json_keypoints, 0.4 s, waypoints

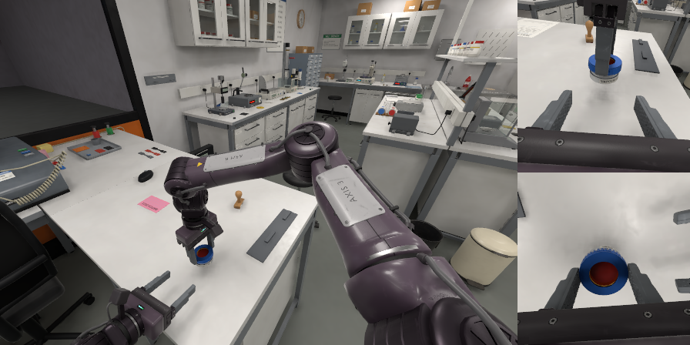R 556 -192 79, 0 0 -100, -28 96 0, 61. L 513 -98 68, 40 -88 -27, -91 -41 0, 80. Base. Camera 126 -58 605, 66 -55 -51, -64 -77 0
{"right": {"points": [556.4, -192.5, 199.1, 567.6, -230.7, 78.9, 545.3, -153.3, 79.3]}, "left": {"points": [465.5, 7.5, 101.4, 467.9, -118.2, 68.3, 558.6, -77.0, 68.5]}, "base": [0.0, 0.0, 0.000]}

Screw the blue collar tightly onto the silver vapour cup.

{"right": {"points": [555.7, -192.0, 166.2, 575.3, -221.6, 46.3, 536.7, -162.7, 46.2]}, "left": {"points": [444.9, 55.7, 126.9, 446.4, -70.1, 94.3, 537.4, -29.6, 94.6]}, "base": [0.3, -0.2, 0.000]}
